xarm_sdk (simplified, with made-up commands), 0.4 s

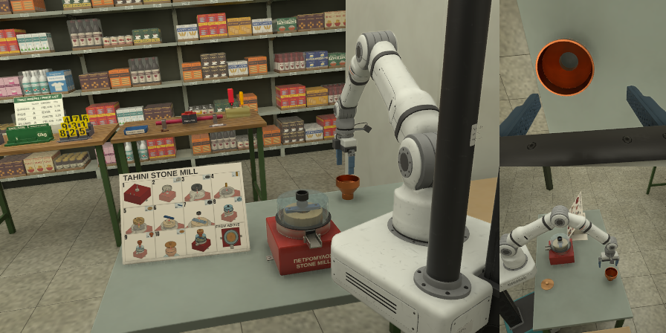R 627 -300 149, -1 0 -100, -93 38 1, 110. Base. Camera -403 692 648, 83 -46 -32, -50 -86 -8
arm.set_servo_cartesian([627.4, -299.5, 148.5, 179.6, 0.1, -112.1])
arm.set_gripper_position(849)
base.move(0.0, 0.0, 0.0)

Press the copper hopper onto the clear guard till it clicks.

arm.set_servo_cartesian([644.0, -328.8, 122.6, 180.0, -0.1, -112.1])
base.move(-0.1, 0.0, 0.0)
